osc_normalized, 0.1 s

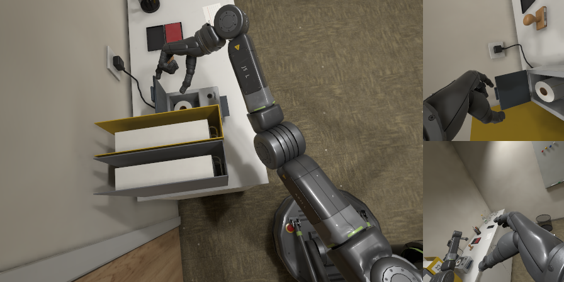R 412 -110 441, 21 93 -31, 96 -14 23, 96, tips 15 -12 123, 21 106 124, 4 106 125, -13 107 122, -28 104 102. L 588 593 225, -63 52 -58, -64 -77 0, 45, tips 15 -6 124, 15 -88 125, 6 -43 74, -10 -40 66, -21 -39 59. Camera 252 487 801, 25 3 -97, -13 -99 -6

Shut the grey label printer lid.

[-0.002, 0.003, 0.001, 0.000, 0.000, 0.000, -1.00, 0.000, 0.000, 0.000, 0.000, 0.000, 0.000, 0.000, 0.000, 0.000, 0.000, 0.000, 0.000, 0.000, 0.000, 0.000, -0.002, 0.062, -0.030, 0.004, 0.003, 0.001, 0.07, 0.000, 0.000, 0.000, 0.000, 0.000, 0.000, 0.000, 0.000, 0.000, 0.000, 0.000, 0.000, 0.000, 0.000, 0.000]
